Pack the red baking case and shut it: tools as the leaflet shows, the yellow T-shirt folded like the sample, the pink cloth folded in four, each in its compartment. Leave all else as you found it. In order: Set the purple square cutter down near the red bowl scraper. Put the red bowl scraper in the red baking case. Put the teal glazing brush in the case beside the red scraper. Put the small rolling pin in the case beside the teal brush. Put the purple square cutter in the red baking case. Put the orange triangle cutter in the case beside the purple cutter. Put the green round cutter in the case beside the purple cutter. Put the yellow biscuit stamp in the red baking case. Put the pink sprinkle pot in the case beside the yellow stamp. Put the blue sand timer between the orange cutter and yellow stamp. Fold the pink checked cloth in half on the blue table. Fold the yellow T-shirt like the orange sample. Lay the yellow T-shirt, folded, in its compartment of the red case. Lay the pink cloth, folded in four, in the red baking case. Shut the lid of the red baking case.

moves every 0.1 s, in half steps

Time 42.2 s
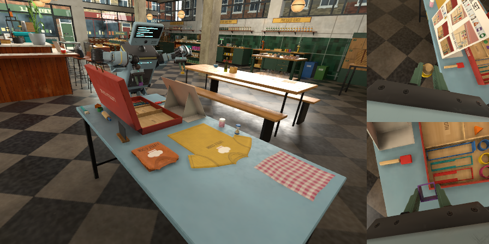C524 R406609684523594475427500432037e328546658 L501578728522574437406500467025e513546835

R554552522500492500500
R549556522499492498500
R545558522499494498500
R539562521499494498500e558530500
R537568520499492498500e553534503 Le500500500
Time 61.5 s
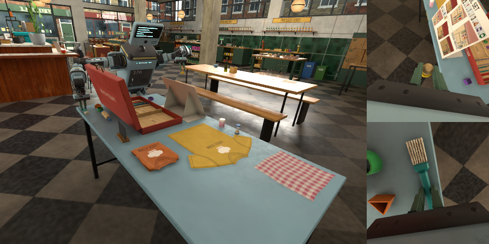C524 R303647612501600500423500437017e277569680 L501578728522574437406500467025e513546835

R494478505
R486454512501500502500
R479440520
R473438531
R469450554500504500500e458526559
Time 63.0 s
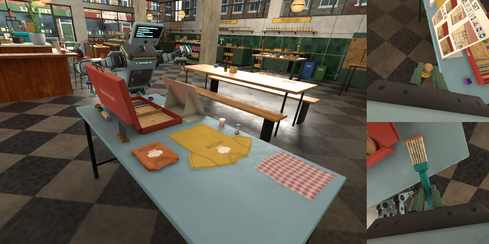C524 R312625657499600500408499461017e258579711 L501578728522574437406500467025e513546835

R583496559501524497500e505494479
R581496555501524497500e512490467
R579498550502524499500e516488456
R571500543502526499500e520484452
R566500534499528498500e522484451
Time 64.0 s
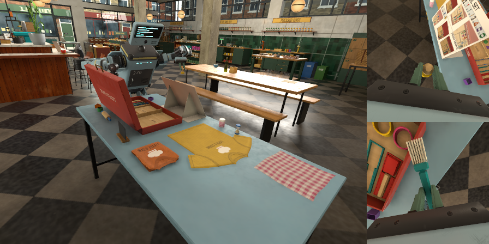C524 R350625674499600500400499509017e275568682 L501578728522574437406500467025e513546835

R579500487501532497500
R578500481499532498500
R577500479499530498500e579466447
R575500476500530500500e580468453
R572500473500530500500e572476461
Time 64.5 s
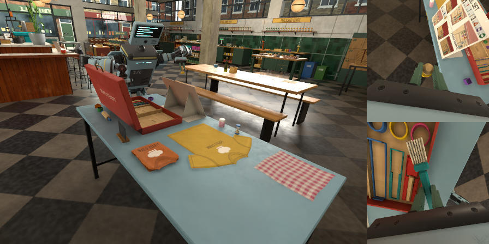C524 R373625668499600501409499541017e296558666 L501579728522574437406500467025e513546835

R565502474499530498500e568484470
R563502473499530498500
R559510470499530498500
R558518469499530498500
R556524465500530500500
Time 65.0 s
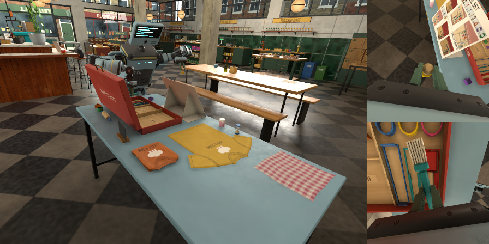C524 R390628659499600501425499566017e314556659 L501578728522574437406500467025e513546835

R554526464500528500500
R541522470497522499500e546504490
R528514479497516499500e530500494
R514506488e514498497
hold
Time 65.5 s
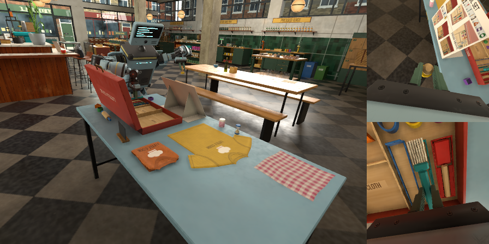C524 R399632653499600500436500577017e325557656 L501578728522574437406500467025e513546835

hold
hold
R500510500500502500500
R499522498
R499534498
R499538498
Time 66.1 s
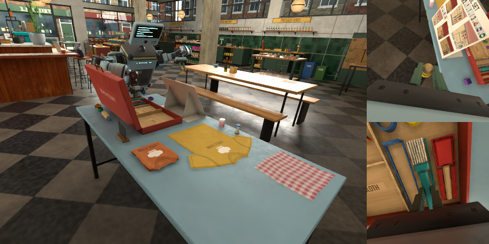C524 R398636653499600500436500577017e326559656 L501578728522574437406500467025e513546835

R499532498499500498500
R500522500
R498512501
hold
hold
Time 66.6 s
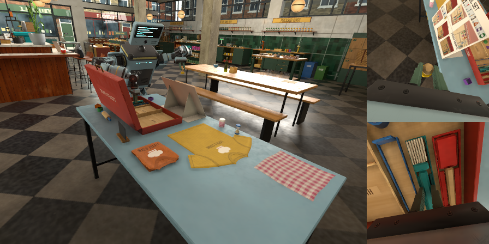C524 R398642653500600500436500577017e326562656 L501578728522574437406500467025e513546835

hold
R500500500
R500504500
R502508499
R502510499
R500508500
R500508500
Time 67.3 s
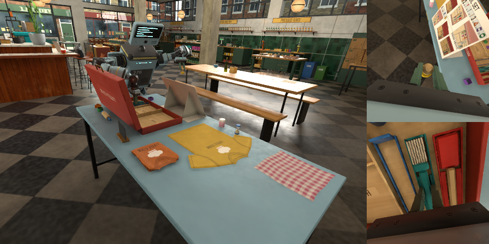C524 R398644653500600500436500577017e326563656 L501578728522574437406500467025e513546835

R500508500
R500500500
hold
hold
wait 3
R500500500500500500510
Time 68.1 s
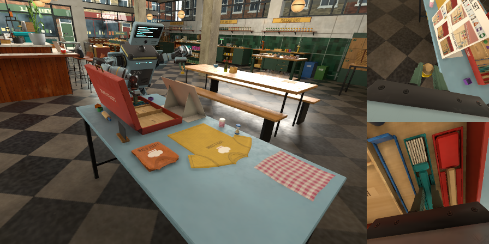C524 R398644653500600500436500577017e326563656 L501578728522574437406500467025e513546835

R500500500500500500509
hold
hold
hold
R500492500
R500480500
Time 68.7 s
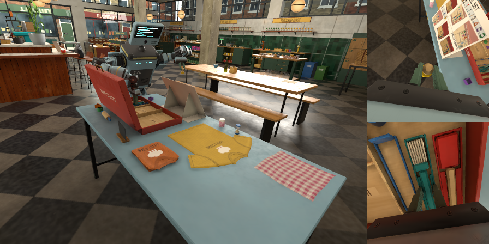C524 R398643653500600500436500577026e326563656 L501578728522574437406500467025e513546835

R498462501500500500503
R494446501500500500507
R483436506
R471432513
R474450511
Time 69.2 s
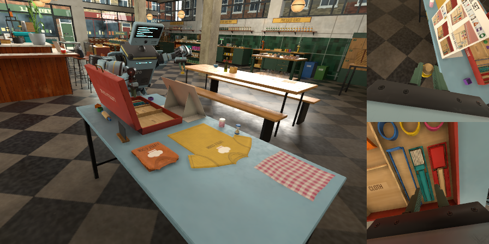C524 R394627655501600499436501577033e320558657 L501578728522574437405500467025e513546835

R489480505
hold
R500502500
Re503492501
R489498505500496500500
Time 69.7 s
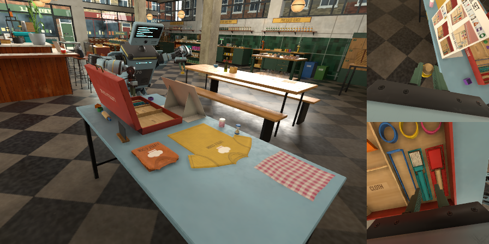C524 R393626655500600500436500577033e318556658 L501578728522574437406500467025e513546835

R479496511500488500500
R462496517499480498500
R449494523498474496500
R443494524498470496500
R443494524499470498500
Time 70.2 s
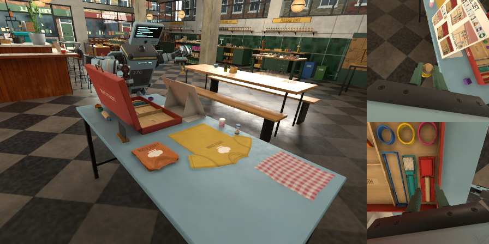C524 R381625661503600499420503560033e305558662 L501578728522574437405500467025e513546835

R445494521499470498500
R447494520499470498500
R448494517499470498500
R449496514499470498497
R452498511498470496500
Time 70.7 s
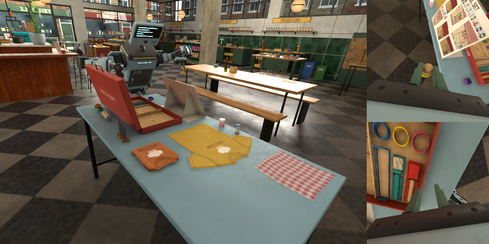C524 R366623666506600499406506535030e288562670 L501578728522574437405500467025e513546835

R455498509498470496497
R456498506498470496500
R459498503498470496500
R460500500500470496500
R462500499499470494500
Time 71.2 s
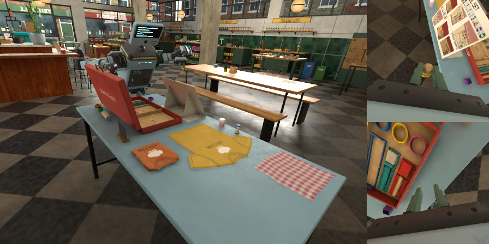C524 R355623667511599500401511507030e275567682 L501578728522574437406500467025e513546835

R461500497498470492500
R461500497499470494500e464528549
R461500497499472494500e468528547
R464500496500470491500
R463500494501470493500
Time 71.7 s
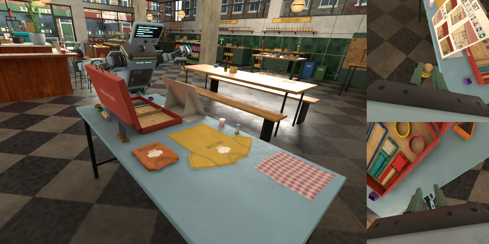C524 R344623666519598503404520478030e265573695 L501578728522574437405500467025e513546835

R462500492499470494497
R465500488499470494500
R467500488499472494500
R474500488499476494500
R480500492500482496500
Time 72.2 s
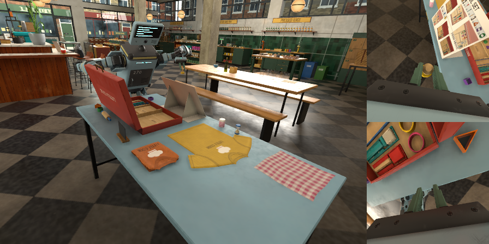C524 R336623663524597508414525455027e261576703 L501578728522574437406500467025e513546835

R488498495499490498500
R496500497
hold
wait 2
B500498500
B500495500
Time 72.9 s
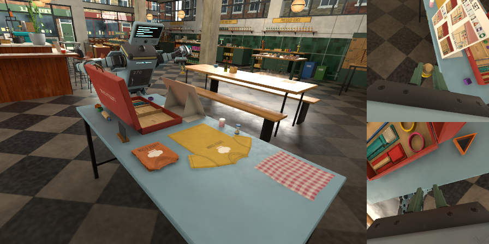C524 R335623663524597508416525452027e261577704 L501578728522574437406500467025e513546835

B499490500
B499485500
B499480500
B499476500
B499473500
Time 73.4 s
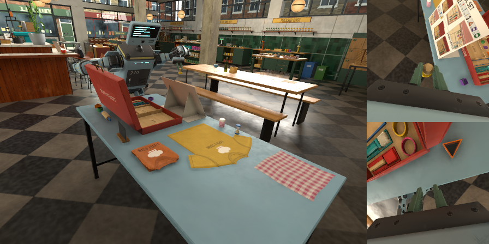C524 R328623657524597508416525452027e253577699 L493579723522574437406500467025e506546830

B499470500
B498467500
B498465500
B498464500
B498463500
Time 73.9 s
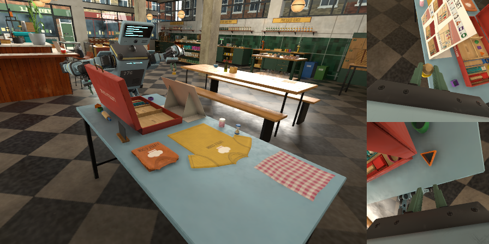C524 R313623647524597508416525453027e239577688 L478578712522574437406500467025e491546819

B498463500
B499464500
B499466500
B498468500
B498470500
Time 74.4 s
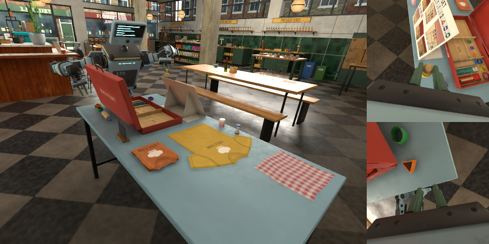C524 R297623635524597508416525453027e223577676 L463579700522574437406500467025e476546808

B499473500
B499477500
B499481500
B499485500
B499490500
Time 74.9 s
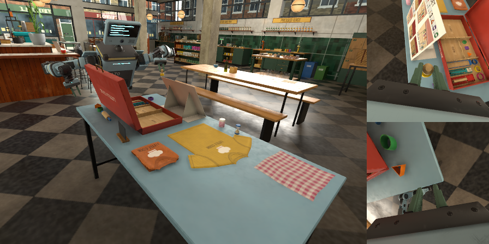C524 R287623628525597508416525453027e213577669 L453578693522574437406500467025e466546800

B500495500
hold
hold
hold
hold
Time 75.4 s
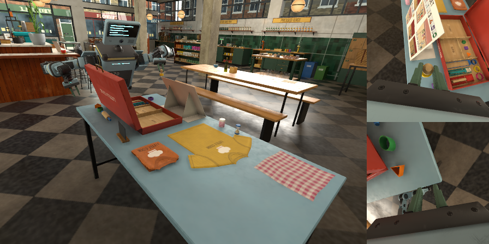C524 R287623627524597508416525453027e212577669 L452579693522574437406500467025e465546800

hold
hold
hold
R516500487503498496500
R535500471504496494500
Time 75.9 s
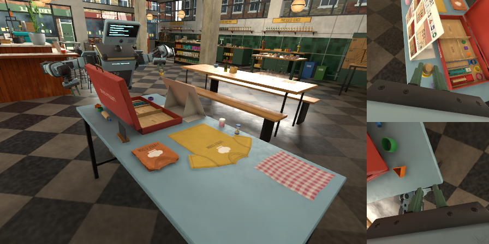C524 R289623625526596510417527452027e213576667 L452578693522574437406500467025e465546800

R553502458506496490500
R565504452509494487500
R571506451509492487500
R571508451506494486500
R571510453506494486500
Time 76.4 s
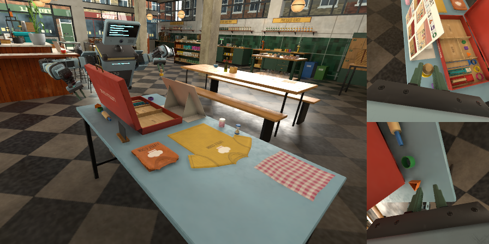C524 R307624612537591519424541450027e224568649 L452578692522574437406500467025e465546800

R571510453508494485500
R571512455507494487500
R571512455505494488500e566478444
R572516457504496491500e571478446
R571520460504498494500e575486453
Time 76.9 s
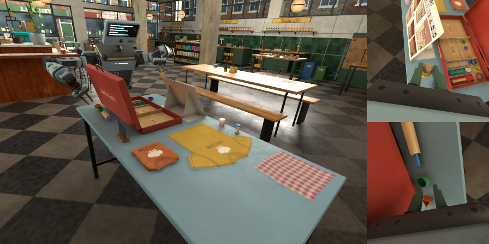C524 R325627601544586527431551449027e243562633 L452578692522574437406500467025e465546800

R571524464504498494500
R570524465502498495500
R556522474503498496500
R540516482
R521508492
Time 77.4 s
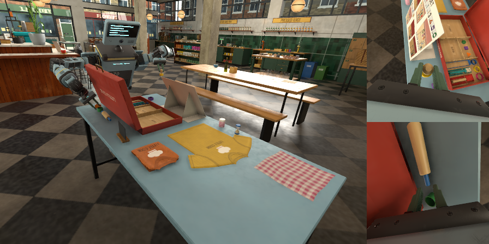C524 R342633592547583530434556450027e261564624 L452578692522574437406500467025e465546800

R505502497499500498500
hold
hold
hold
R503502501
R504506500500502500500
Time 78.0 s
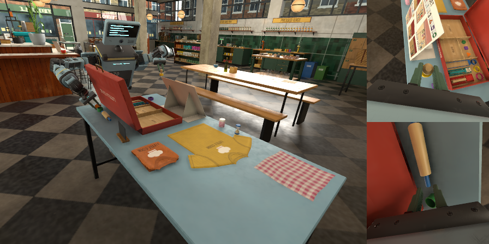C524 R342634592547583530434556450027e261564624 L452578692522574437406500467025e465546800

R507510501
R507510501
R507508501
R507508501
R507510501
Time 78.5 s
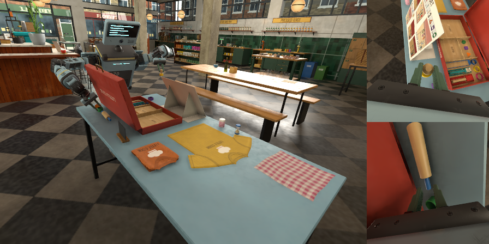C524 R344636593548583530434556450027e263565623 L452578692522574437406500467025e465546800

R507510501501502502500
R505510502
R505510502
R505508502
R505508502e506496499
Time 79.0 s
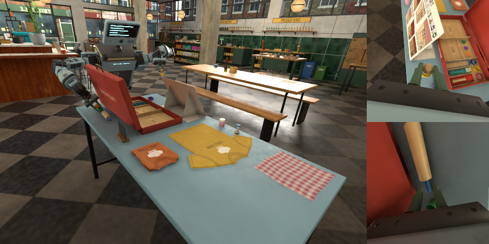C524 R346639593547583530433556451027e265566623 L452578692522574437406500467025e465546800

R506510504
R506510504500502500500
R505510502
R504508503
R506510504
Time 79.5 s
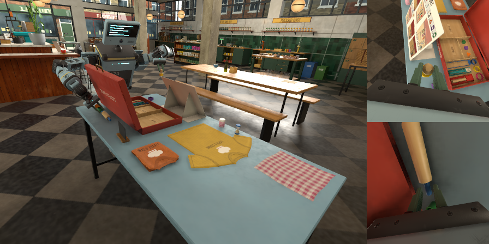C524 R347641594547583529432556452027e267566622 L452578692522574437406500467025e465546800

R506510504
R506508504
R504508504
R504510504
R506510504
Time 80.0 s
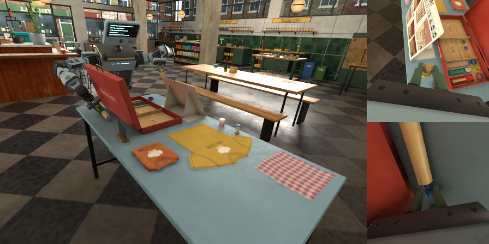C524 R349644595547583529432556452027e268567622 L452578692522574437406500467025e465546800

R504508503
R500500500
hold
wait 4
R500500500500500500492
hold
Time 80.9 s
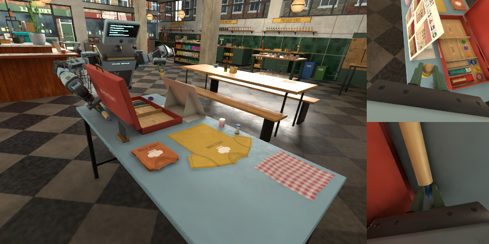C524 R349644595547583529432556452019e268568622 L452578692522574437406500467025e465546800

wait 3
R500502500
R501502502500500500481
R503502501
hold
hold
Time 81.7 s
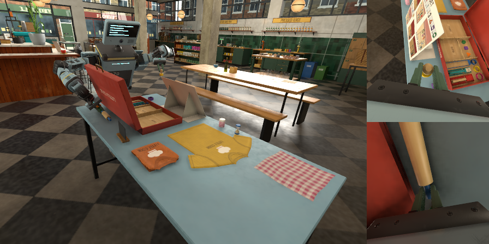C524 R349644595547583529433556451015e268568622 L452578692522574437406500467025e465546800

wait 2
R496492496
R492482493
R487470488
R485464488
R481464485
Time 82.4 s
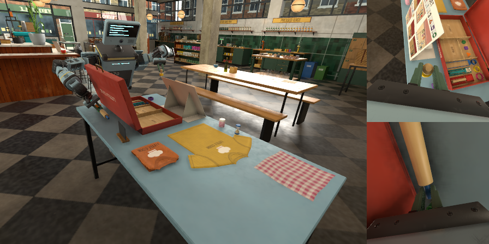C524 R347640593547583529432555452015e266566622 L452578692522574437406500467025e465546800

R478466487
R474468488
R472468489
R478476491
R484484495
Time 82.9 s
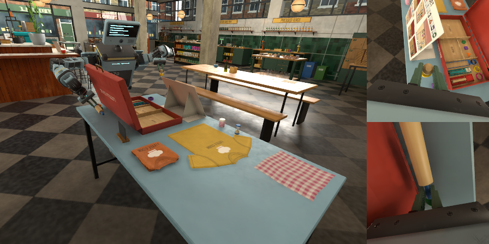C524 R340631590547583529432556451015e261563624 L452578692522574437406500467025e465546800

R492492497
hold
hold
R485496510498506501500
R468492521497514504500e450486521
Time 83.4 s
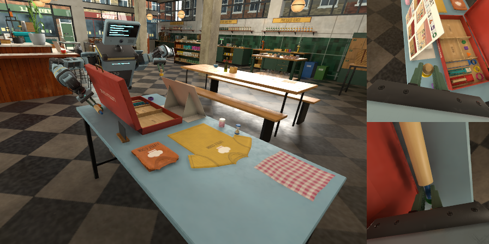C524 R338630590547584528431555452015e258563625 L452579692522574437406500467025e465546800

R451486531498520505500
R441484539498524505500
R437484540496528506500
R441484539496528506500
R445486537498526505500
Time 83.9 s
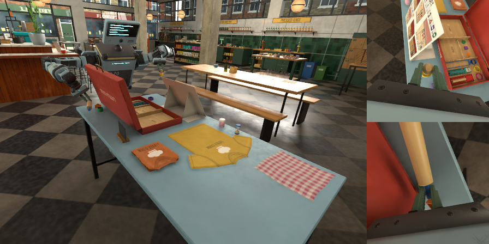C524 R323626600547587514419549469015e237563637 L452579692522574437405500467025e465546800

R450488534499526507500
R454490530498528510500
R458494528498526510500e460524545
R458496528501526511500e468524539
R460496527504526512500e474520533
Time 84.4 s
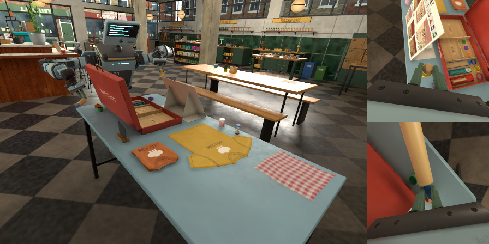C524 R310624609541591502409541491015e223569650 L452579692522574437406500467025e465546800

R462496526504524512500e479514529
R462498526504524513500e482516527
R463496525504524513500
R465496524503524514500
R465498524503526514500
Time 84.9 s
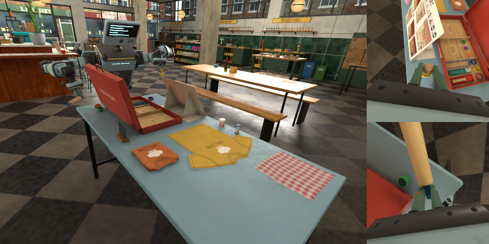C524 R299623616529596497405529514015e218573657 L452578692522574437406500467025e465546800

R467498523504526512500
R469498522504524513500
R468498521504524513500
R471498519504526513500
R475498517503526514500
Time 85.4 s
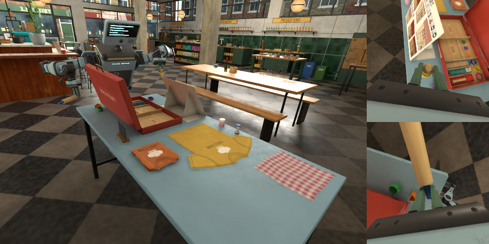C524 R291622622516599495409516539015e215574662 L452578692522574437406500467025e465546800

R478498518503524514500
R478500518504524512500
R480500514504524512500
R483498511503524514500e506498490
R490498507502520513500e507500487
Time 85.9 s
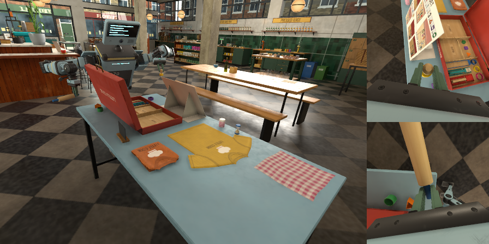C524 R285622626503600496418505557015e215573661 L452578692522574437406500467025e465546800

R494500505502514508500
hold
hold
hold
B500501500
B500504500
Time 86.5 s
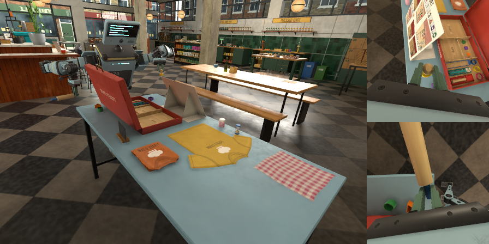C524 R284622627498600497423500564015e216573661 L452578692522574437406500467025e465546800

B500509500
B500514500
B500519500
B501523500
B501526500
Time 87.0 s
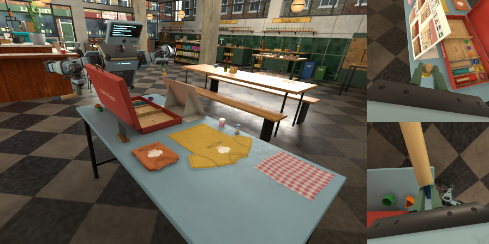C524 R289622631498600497423500564015e223573666 L457578697522574437406500467025e471546805

B500530500
B500532500
B501534500
B501536500
B501537500
